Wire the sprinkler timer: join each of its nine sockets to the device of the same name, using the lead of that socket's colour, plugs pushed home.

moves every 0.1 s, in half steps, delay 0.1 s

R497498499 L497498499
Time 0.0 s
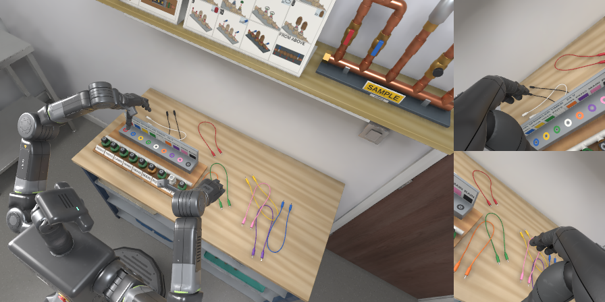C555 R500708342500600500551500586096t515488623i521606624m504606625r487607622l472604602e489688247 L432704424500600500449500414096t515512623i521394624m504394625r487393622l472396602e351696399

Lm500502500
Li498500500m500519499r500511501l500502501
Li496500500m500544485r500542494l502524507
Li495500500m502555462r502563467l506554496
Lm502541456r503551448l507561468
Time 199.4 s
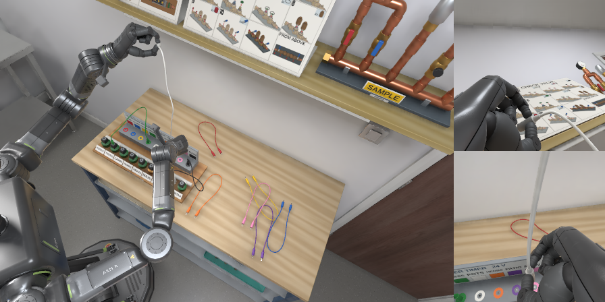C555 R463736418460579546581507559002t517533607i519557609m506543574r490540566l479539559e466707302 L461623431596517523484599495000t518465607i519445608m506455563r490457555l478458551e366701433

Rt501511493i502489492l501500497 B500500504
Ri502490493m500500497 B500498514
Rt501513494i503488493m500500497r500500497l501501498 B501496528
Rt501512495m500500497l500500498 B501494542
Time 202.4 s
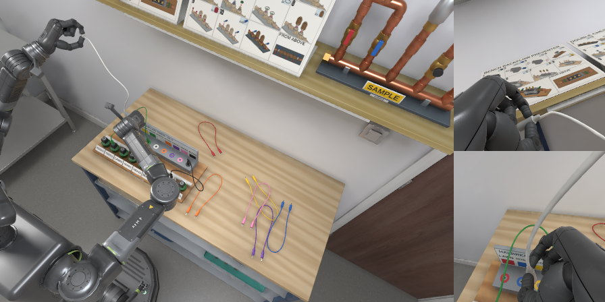C555 R411738445447578532557505582001t518534606i519556608m507545563r490543556l478542551e468708344 L393642457578532554483593468000t518465607i519445608m506455563r490457556l478458551e302708408

R545512489502530499500 L487600506462512506500e451518478
R545512489503528501500e512504492 L487598506464510506500
R545514489503528501500e510504492 L487598504464510506500
R547512489504530499500 L490602501462508506500
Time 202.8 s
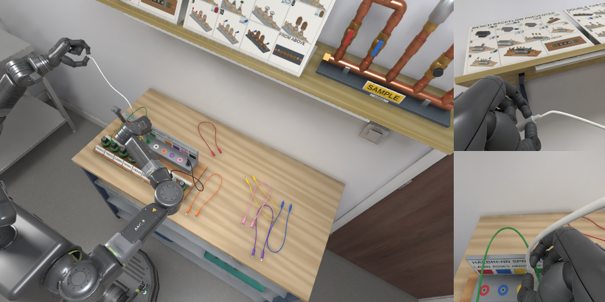C555 R421741444455577544573505568001t518534606i519556608m507545563r490543556l478542551e471710341 L390664459580547537477581447000t518465607i519445608m506455563r490457555l478458551e292713404

R545514489504530499500 L490600495463506508500
R545514489502530499500 L492600488465506507500
R542514493502530499500 L492598477465506507500
R537516492504530499500 L493596466465504509500
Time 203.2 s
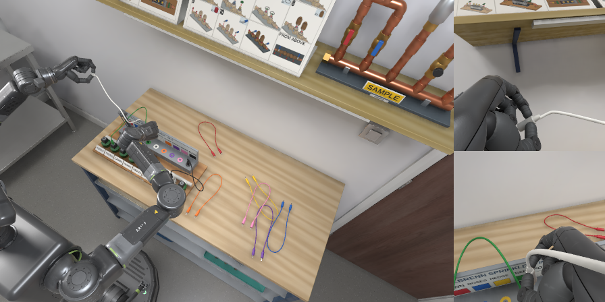C555 R431745443465577554586503551001t518534606i519556608m507545563r490543556l478542551e473712340 L387686458579559519470563429000t518465607i519445608m506455563r490457555l478458551e285717400

R529524492504530499500 L492598463465502509500
R519532494502530499500e480516511 L493598460465500509500
R509538495502530499500e473516515 L495596460466500511500
R503542497502528499500e468520517 L495596460466498511500
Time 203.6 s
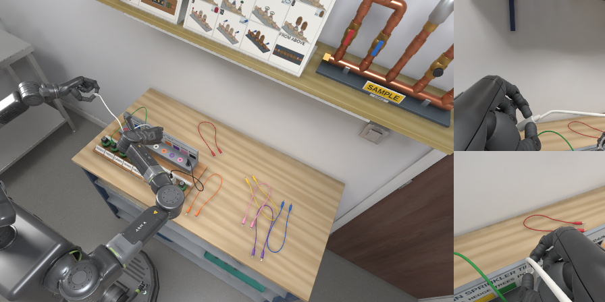C555 R438750442478575562595502531001t518534606i519556608m507545563r490543556l478542551e471716341 L386707450575566502466541416000t518465607i519445608m506455563r490457555l478458551e278719395

R501544497502524499500 L495598460468498511500
R501544497502520499500 L493596460468498513500
R501544496502514499500 L496594461470496512500
R499542496502508499500 L498586467474496511500
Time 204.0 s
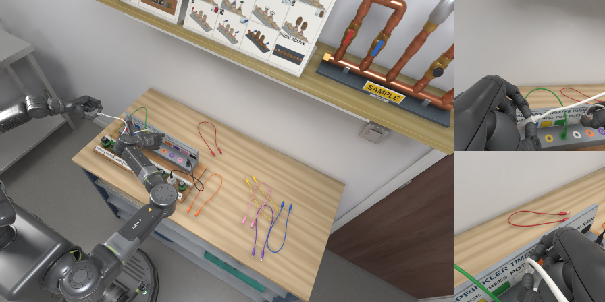C555 R438759442490575566599501514001t518534606i519556608m507545563r490543556l478542551e465721344 L384729442570570486465517408000t518465607i519445608m506455563r490457556l478458551e274721391

R501538497 L498576473480496509500
R501530497 L498560480487498506500
R501520497e494504502 L498538488495498504500
R499512498 L500520494499500503500
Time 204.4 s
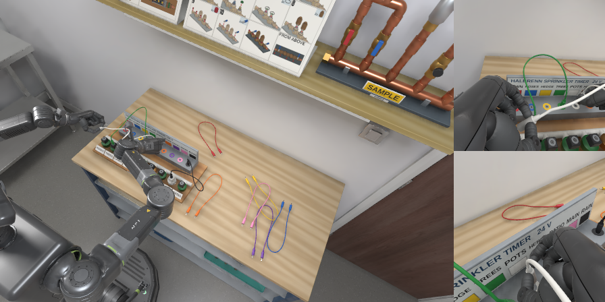C555 R439768442493574567599501510001t518534606i519556608m507545563r490543556l478542551e462725344 L383745437566572477467501406000t518465607i519445608m506455563r490457555l478458551e273723389

L501508497
R501500496 Lt501489495i503514489
hold
hold
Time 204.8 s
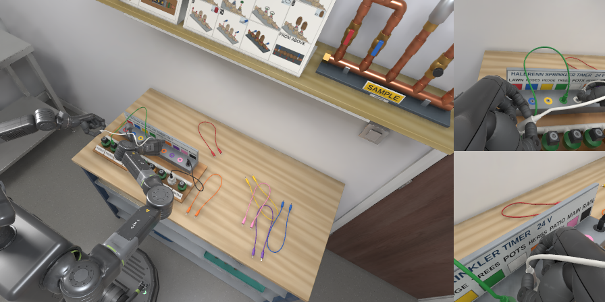C555 R438770442493574567599501510001t518534606i519556608m507545563r490543556l478542551e462725344 L383748436565572477467500406000t518465607i519445608m506455563r490457555l478458551e273724389

hold
hold
hold
L501496497
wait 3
R501502502501502497500
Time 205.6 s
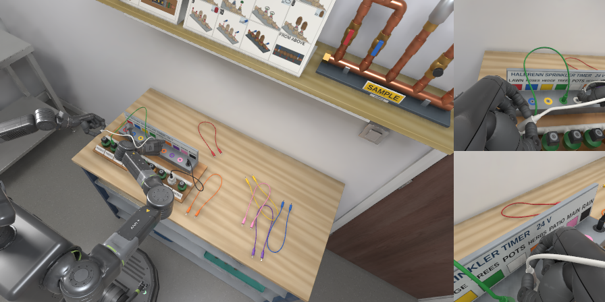C555 R438770442493574567599501510001t518534606i519556608m507545563r490543556l478542551e462725344 L383748436565572477467500406000t518465607i519445608m506455563r490457555l478458551e273724389

R499506504503502495500
R499508503503500495500 L501498497
R502508499503500497500
R501508497
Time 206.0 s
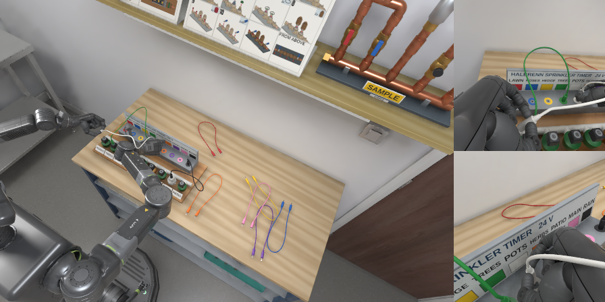C555 R438771443495574567600498509001t518534606i519556608m507545563r490543556l478542551e460726344 L383748436565572477467500406000t518465607i519445608m506455563r490457555l478458551e273724389

R501506496
hold
R501502497
hold
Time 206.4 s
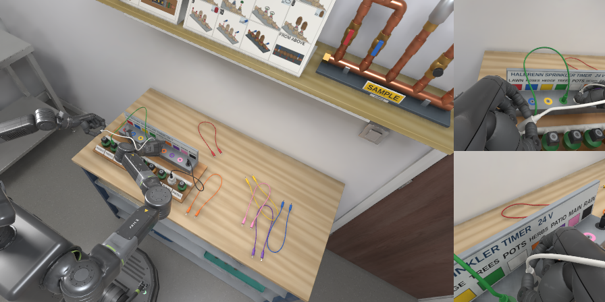C555 R439772443496573568600497509001t518534606i519556608m507545563r490543556l478542551e460727344 L383748436565572477467500406000t518465607i519445608m506455563r490457556l478458551e273724389

hold
hold
R500506494499498498500
R499512492501498496500t501510496i502488493
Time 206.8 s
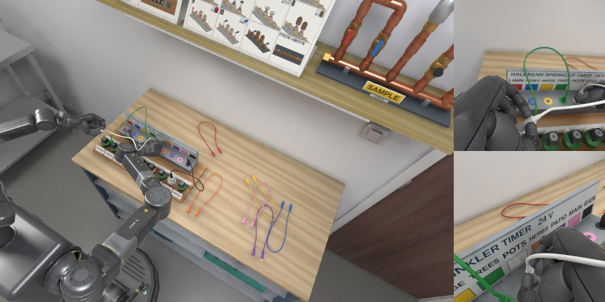C555 R439773443496573568600497509001t518534606i519556608m507545563r490543556l478542551e460727344 L383748436565572477467500406000t518465607i519445608m506455563r490457555l478458551e273724389

R499516492t501512495i502487492
R500516494
R500518494
R501520496
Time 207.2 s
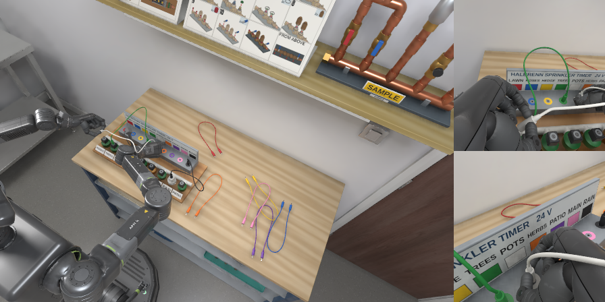C555 R439775442497573569599495510001t520535606i519556608m507545563r490543556l478542551e460729344 L383748436565572477467500406000t518465607i519445608m506455563r490457555l478458551e273724389

R501518496
R501518496
hold
hold
